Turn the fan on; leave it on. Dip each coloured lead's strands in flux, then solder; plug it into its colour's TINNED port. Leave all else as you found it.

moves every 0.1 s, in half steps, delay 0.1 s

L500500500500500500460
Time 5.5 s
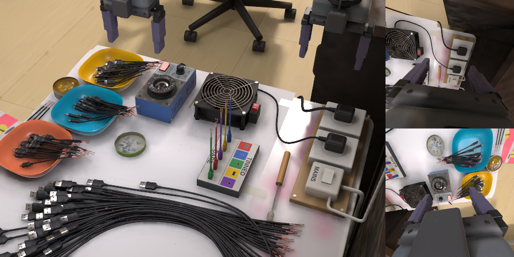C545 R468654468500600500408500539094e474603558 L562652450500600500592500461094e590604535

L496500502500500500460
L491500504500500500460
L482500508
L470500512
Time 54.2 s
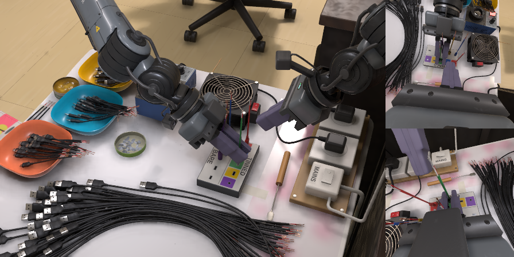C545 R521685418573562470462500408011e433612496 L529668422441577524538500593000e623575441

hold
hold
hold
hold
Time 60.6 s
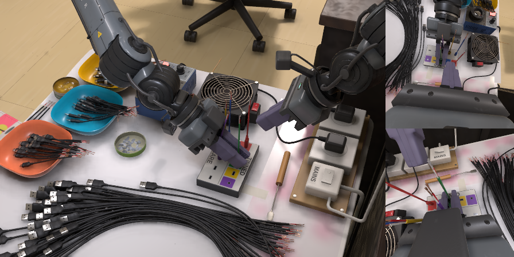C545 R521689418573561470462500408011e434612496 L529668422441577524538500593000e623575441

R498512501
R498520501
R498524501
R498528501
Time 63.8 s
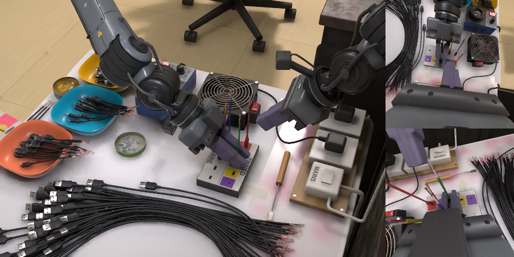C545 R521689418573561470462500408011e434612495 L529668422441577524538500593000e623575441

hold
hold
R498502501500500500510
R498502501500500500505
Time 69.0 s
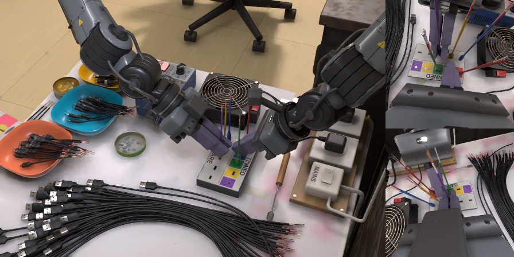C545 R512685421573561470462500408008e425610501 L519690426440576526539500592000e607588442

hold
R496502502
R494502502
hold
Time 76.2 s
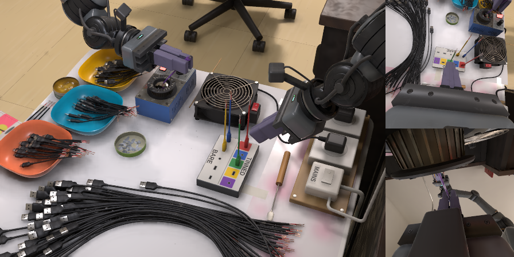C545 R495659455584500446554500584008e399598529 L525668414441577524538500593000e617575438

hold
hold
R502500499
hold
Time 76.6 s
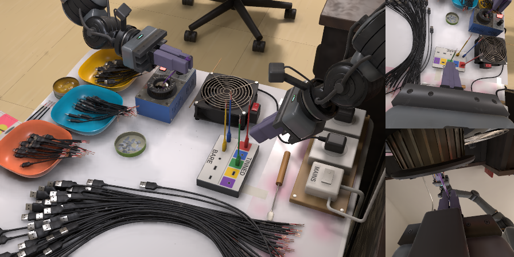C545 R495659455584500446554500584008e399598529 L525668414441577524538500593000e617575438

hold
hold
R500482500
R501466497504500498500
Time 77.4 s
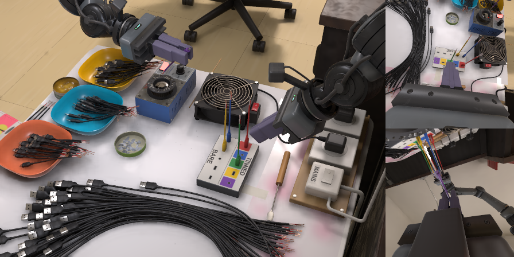C545 R495651453584505446554480582008e395593530 L525668414441577524538500593000e617575438

R497502451600508465500
R497516451602512464500
R500520452601516467500
R498520453602520468500
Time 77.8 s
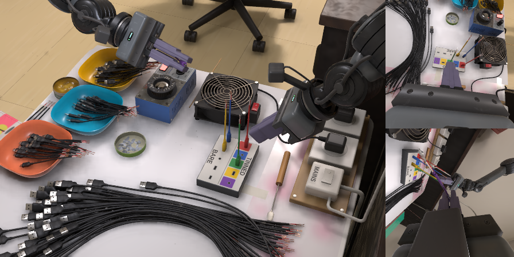C545 R494650443584521450544420540008e394592526 L525668414441577524538500593000e617575438

R497520451602526468500
R497522451601530471500
R500522452600534474500
R500520452598536476500
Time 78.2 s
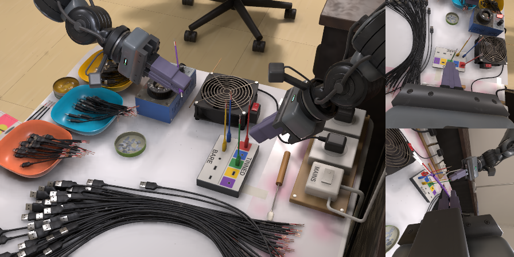C545 R494655432583536457521409464008e398595519 L525668414441577524538500593000e617575438

R497520451596540480500
R499520451594544480500
R508528451588546483500
R521536452577544487500e551518440
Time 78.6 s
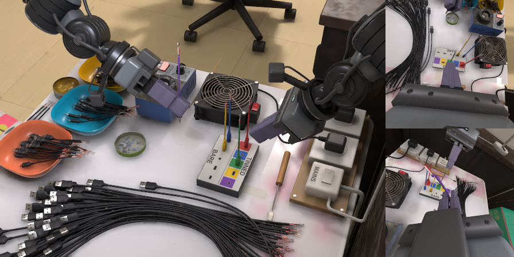C545 R493660421578551465488456411008e405599509 L525668414441577524538500593000e617575438

R544550456554532495500
R563562459530520498500
R572560466513510501500
R569554473507504501500
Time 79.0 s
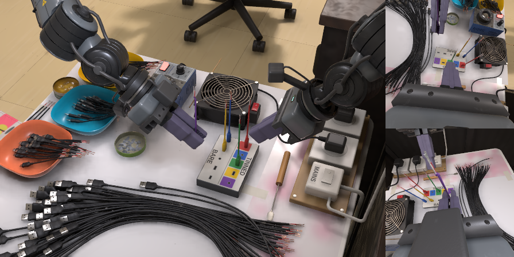C545 R502670411574560470464498407008e418604496 L525668414441577524538500593000e616575438

R555548475
R540544481
R522534491
R506524500
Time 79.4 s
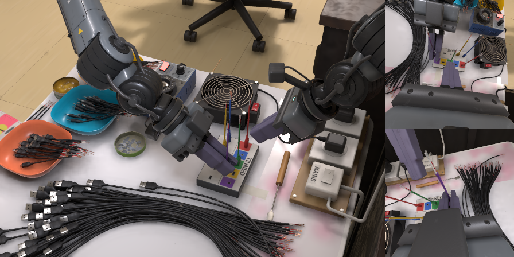C545 R515682406573562471462501407008e433607487 L525668414441577524538500593000e616575438

R498514501
R498506501
hold
hold
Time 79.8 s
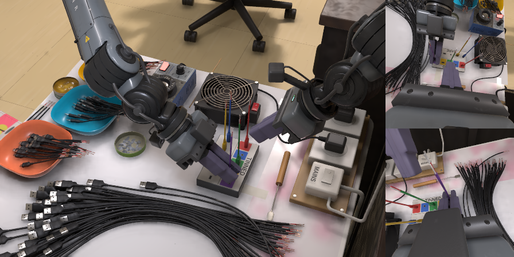C545 R515685406573562470462500407008e436608486 L525668414441577524538500593000e616575438

hold
hold
hold
hold
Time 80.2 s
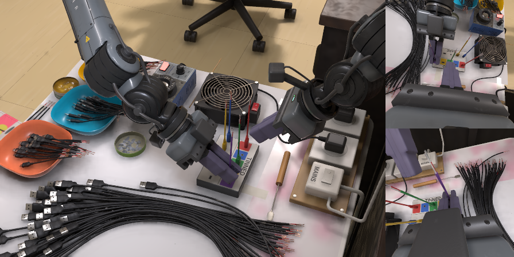C545 R516685406573562470462500407008e436608486 L525668414441577524538500593000e616575438

hold
hold
hold
hold
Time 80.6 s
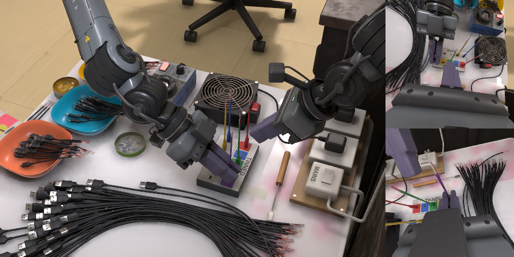C545 R516685406573562470462500407008e436608486 L525668414441577524538500593000e617575438

hold
hold
hold
hold
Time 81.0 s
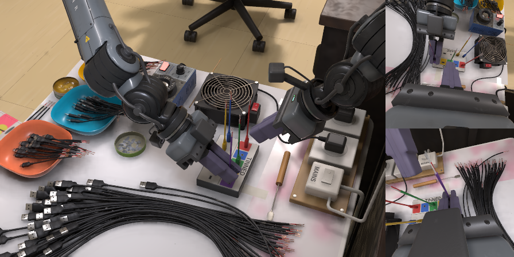C545 R515685406573562470462500407008e436608486 L525668414441577524538500593000e616575438

hold
hold
hold
hold
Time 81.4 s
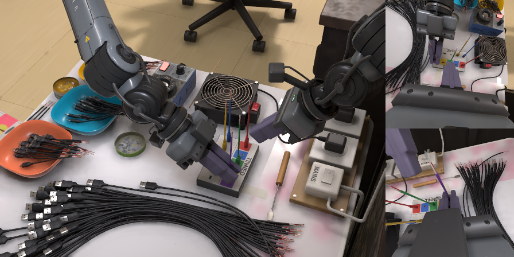C545 R515685406573562470462500407008e436608486 L525668414441577524538500593000e616575438

hold
hold
hold
hold
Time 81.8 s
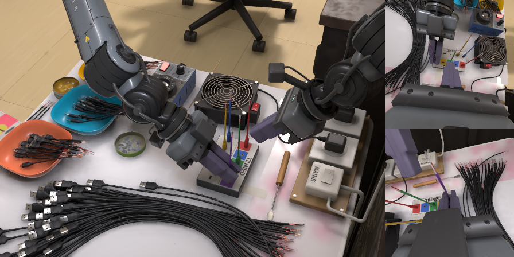C545 R515685406573562470462500407008e436608486 L525668414441577524538500593000e616575438

hold
hold
hold
hold
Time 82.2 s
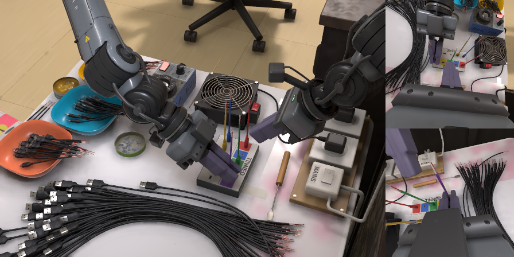C545 R516685406573562470462500407008e436608486 L525668414441577524538500593000e616575438

hold
hold
hold
R500502500
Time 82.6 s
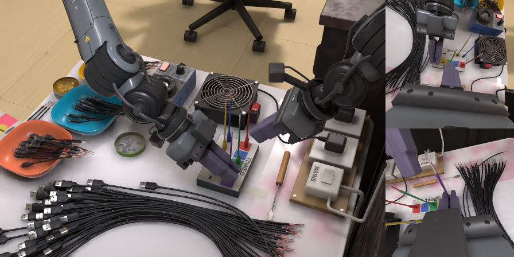C545 R516685406573562470462500407008e436608486 L525668414441577524538500593000e616575438

R498504501
R499506503
R499508503
R500510500
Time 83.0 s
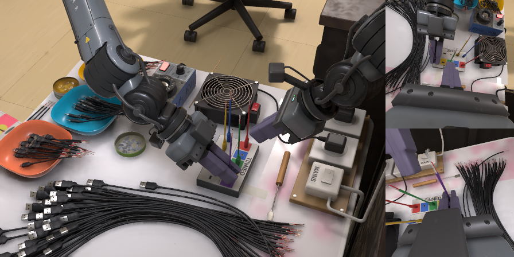C545 R515686406573562470462500407008e436608486 L525668414441577524538500593000e616575438

R498512501
R498512501
R498512501
hold
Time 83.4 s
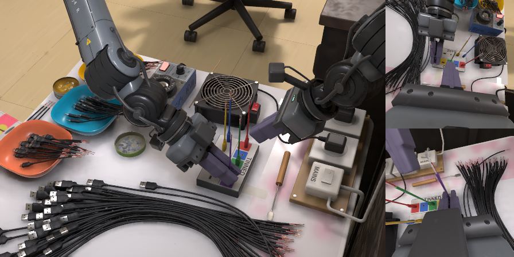C545 R516687406573561470462501407008e437608486 L525668414441577524538500593000e616575438

hold
R498518501
R498524501
R498526501
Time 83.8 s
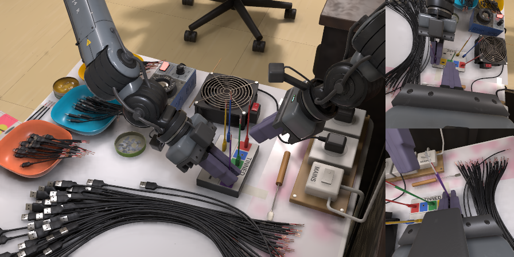C545 R516687406574561470462501407008e437608486 L525668414441577524538500593000e616575438

R498526501
R498520501
hold
R498514501
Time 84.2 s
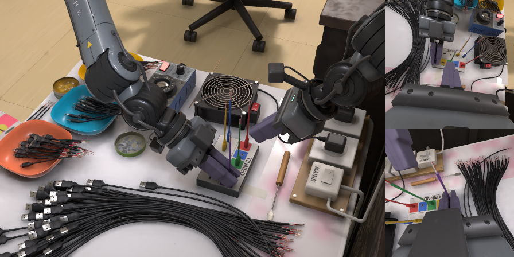C545 R516689406574560471463501407008e438608485 L525668414441577524538500593000e616575438

R498508501
R498504501
R498500501
hold
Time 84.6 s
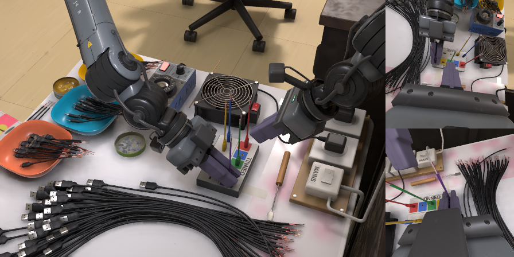C545 R516689406573561470462500407008e438608486 L525668414441577524538500593000e617575438

hold
R498500501500500500510
R498500501500500500508
hold
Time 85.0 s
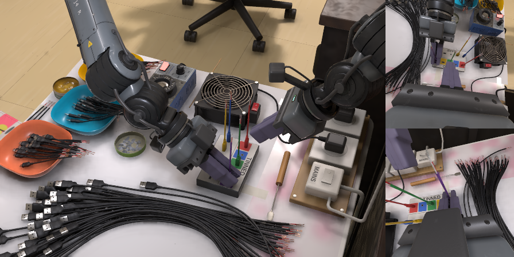C545 R516689406573561470462500407008e438608486 L525668414441577524538500593000e617575438

hold
hold
hold
hold
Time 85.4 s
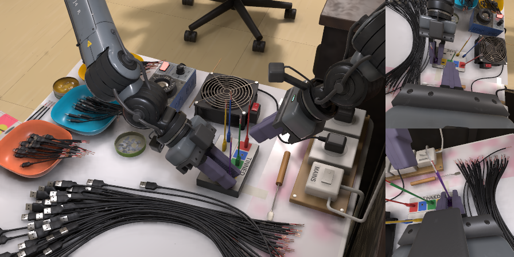C545 R515689406573561470462500408016e437608486 L525668414441577524538500593000e616575438

R493494503
R480484508
R459474515
R446466520 L498502501
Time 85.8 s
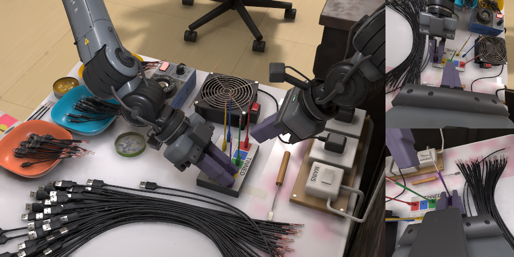C545 R514687407573561470462500407016e435608488 L525668414441577524538500593000e617575438

R443462530 L499512509
R451462538500500500500 L503526523
R477476555 L504544540
R508490572 L500560548
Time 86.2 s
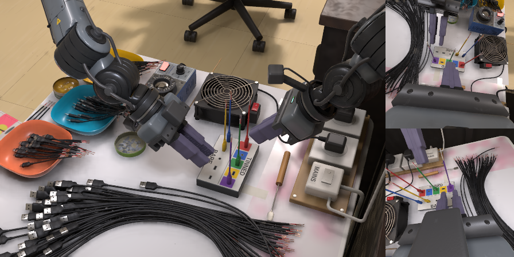C545 R502679413573562470462500408016e421607496 L525670416441577524538500592000e617576439

R525500576 L489564541
R528506568 L476558525
R523514540 L470546510
R517518510 L476534506
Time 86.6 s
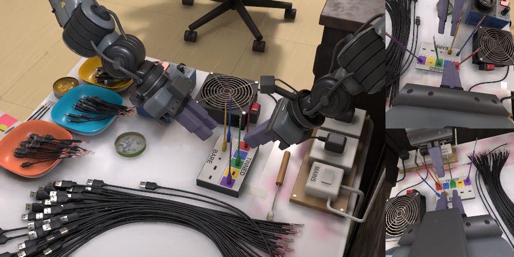C545 R506678429573562470462500408016e417609508 L523684425441577525538500592000e613584441

R511514495 L488518503
hold
R502500499
hold
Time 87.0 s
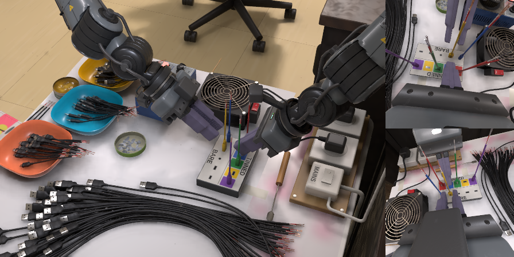C545 R508681430573562470462500408016e418610509 L520688426441577524538500592000e609587442

hold
R507510497 L497508499
R517520493 L496518500
R522526491 L499522503
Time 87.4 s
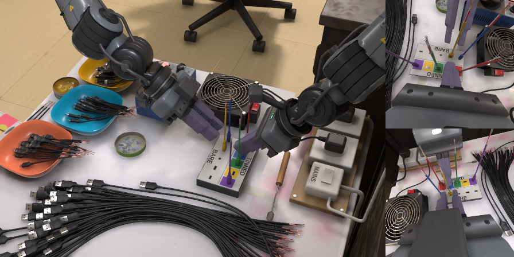C545 R508682430573562470462500408016e419610508 L519689426441577524538500592000e609587442

R522528491 L503522503
R515524494 L503524503499500498500
R510518498
hold
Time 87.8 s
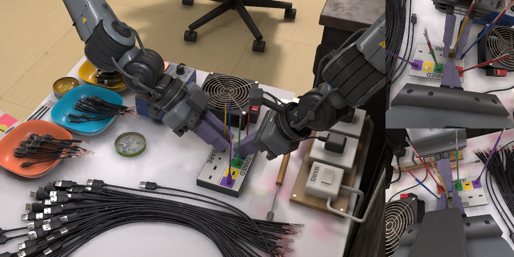C545 R514687428573561470462500407016e425612505 L519690426440576525539500592000e608588442

R500502500
R496500502
R496500502500500500484
hold
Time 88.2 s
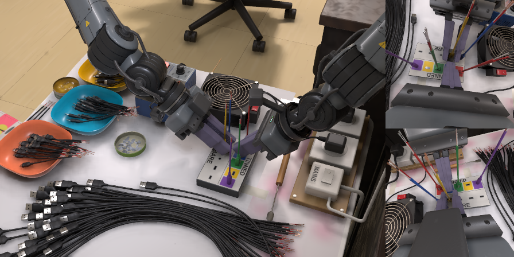C545 R514688427573562470462500408016e426613505 L519690426440576525539500592000e608588442

hold
hold
hold
hold
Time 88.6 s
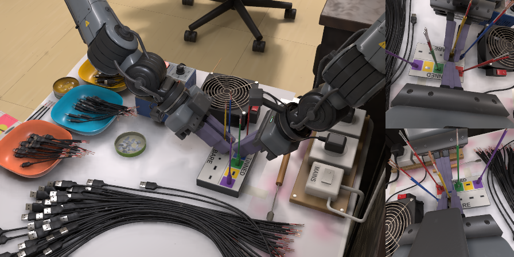C545 R514689428573562470462500408011e426613505 L519690426440576525539500592000e608588442

R498498501
hold
hold
hold
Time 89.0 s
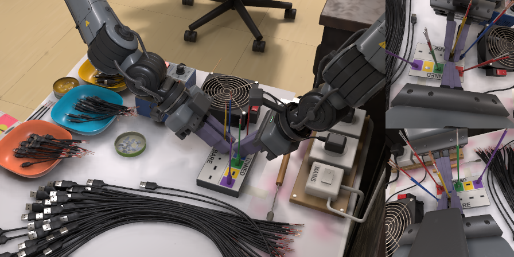C545 R514689428573562470462500408011e426613505 L519690426440576525539500592000e608588442

hold
R496498502
hold
hold
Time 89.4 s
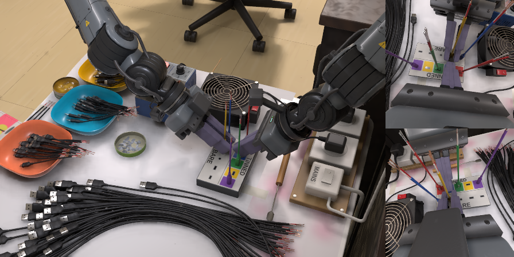C545 R514689428573562470462500408011e426613505 L519690426440576525539500592000e608588442

R496494502
R498490501
R498486501
R498482501
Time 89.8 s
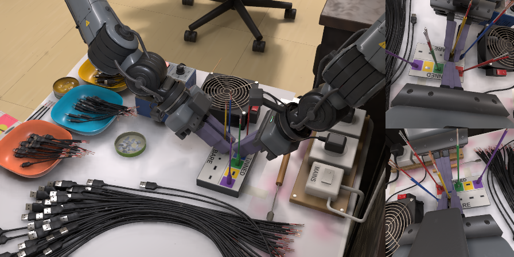C545 R514689428573562470462500408011e426613505 L519690426440576525539500592000e608588442

R496482502
R496484502
hold
R498500501
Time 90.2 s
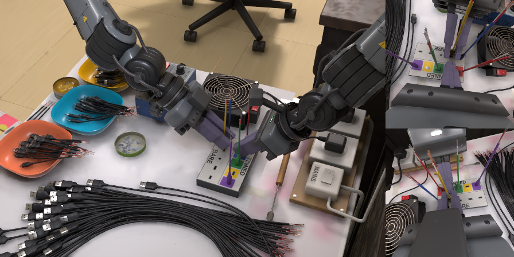C545 R514685428573561470462500408011e425612506 L519690426440576525539500592000e608588442

hold
hold
hold
hold
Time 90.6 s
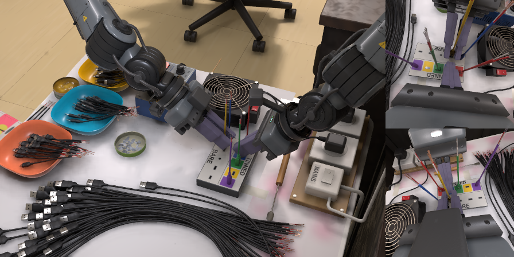C545 R514685427573561470462500408011e425612506 L519690426440576525539500592000e608588442

R499502503
hold
R497502503
hold
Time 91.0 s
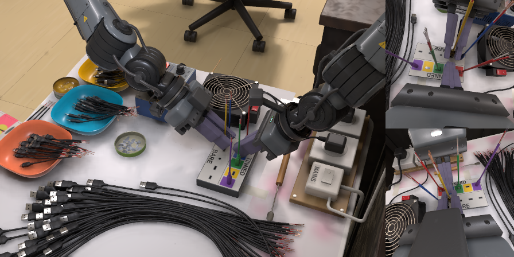C545 R514685428573561470462500408011e425612506 L519690426440576525539500592000e608588442

hold
R498500501
hold
hold
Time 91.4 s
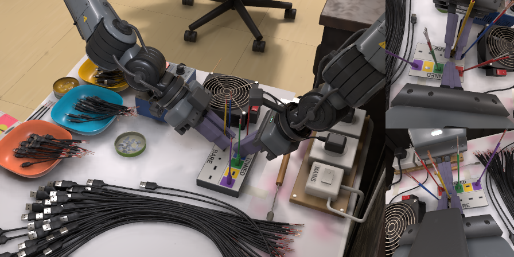C545 R514685428573561470462500408011e425612506 L519690426440576525539500592000e608588442

R493484503 L505514502
R482466508 L507500501
R461446516498500501500e446476520 L516482498
R447428524494496500500 L523460493
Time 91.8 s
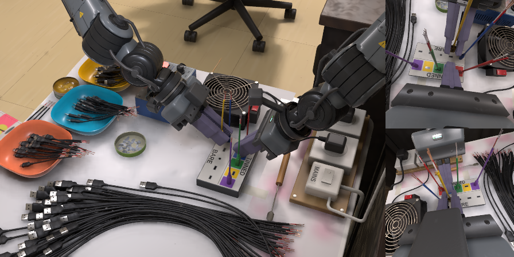C545 R512682428573562470462500408011e422611507 L520690426441577525539500592000e608587442

R432420528477486501500 L529450486
R424424530460476504500 L529446486
R423440534442468507500 L522442486
R428458536430462510500 L514442488
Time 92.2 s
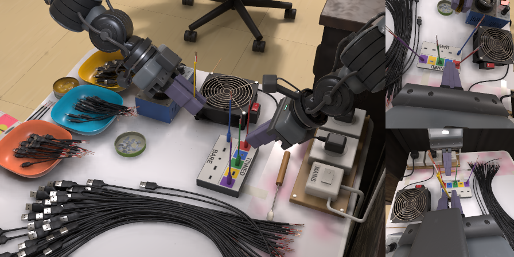C545 R498665434574558467471484406011e405602516 L526679423441577524538500592000e617581441

R432476535421462513500 L506450489
R434490534414464516500 L503464492
R435498536411466520500 L500480496
R433500537410470522500
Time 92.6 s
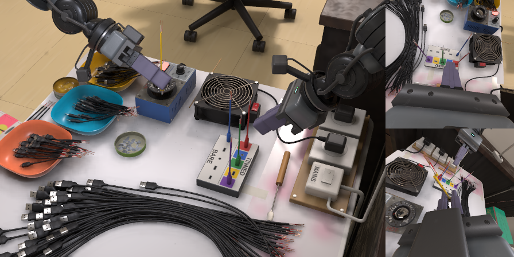C545 R483659442579545459500431427011e392590528 L528668421441577524538500592000e621575440

R433500537410474524500
R435498536409478527500
R437498535408482530500
R436498538407486532500
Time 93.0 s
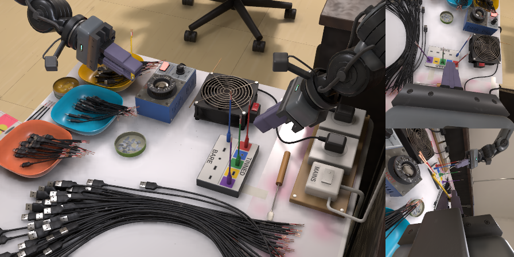C545 R468658450582529450527404489011e387582536 L527668421441577524538500592000e621575440

R435498536408490534500
R435500536409492536500
R437500535409496536500
R437504537411500537500
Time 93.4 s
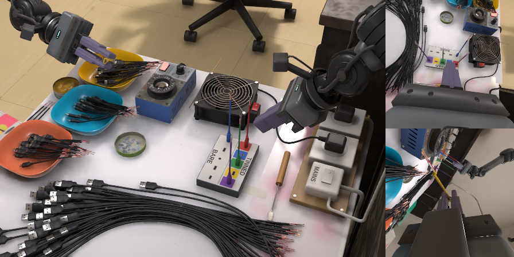C545 R453657459581512443548431554011e386579540 L528668421441577524538500592000e621575440

R446520536426502535500
R454536534442502533500
R466548527459502526500
R477552518475502517500
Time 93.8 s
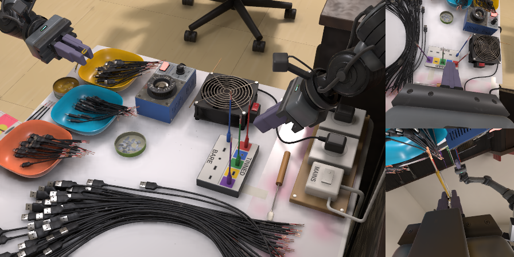C545 R441661467579501439560485579011e389584543 L528668421441577524538500592000e621575440

R490546508489500509500
R496536502497500503500
R499520498
hold
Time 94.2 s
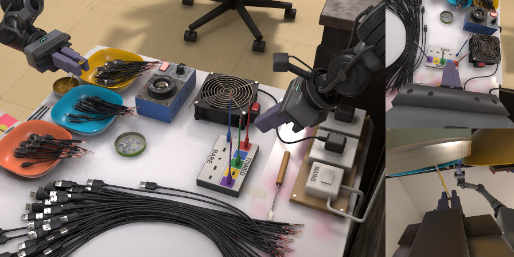C545 R438671470579500439561500579011e395592542 L528668421441577524538500592000e621575440

hold
hold
hold
hold
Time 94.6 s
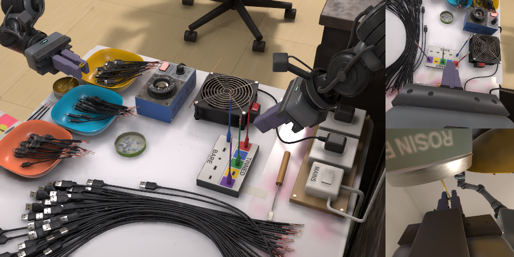C545 R438672470579500439561500579011e396593542 L527668421441577524538500592000e621575440

R502500499
hold
hold
hold
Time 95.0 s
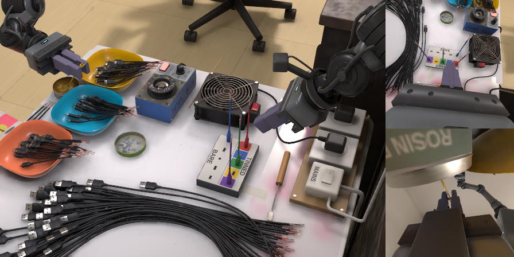C545 R438672469579500439561500579011e396593542 L528668421441577524538500592000e621575440

hold
R499484498
R502464495
R512440493
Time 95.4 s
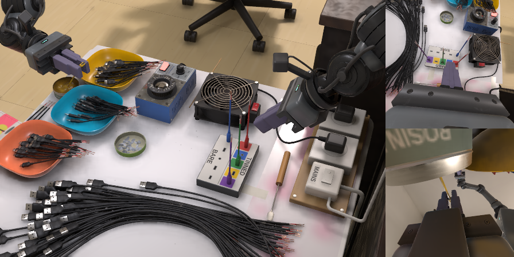C545 R438671469579500439561500579011e395592542 L528668421441577524538500592000e621575440

R532424489500498500500
R567430483500496500500
R601448477500496500500
R620464476499494498500
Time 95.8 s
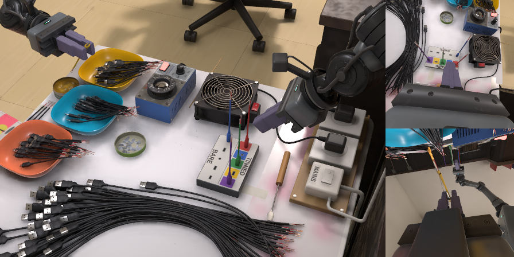C545 R446656467580501440560500580011e387580542 L527668421441577525538500592000e621575440

R622476475499494498500
R619488474500494500500
R617496473501494502500
R612500473501494502500
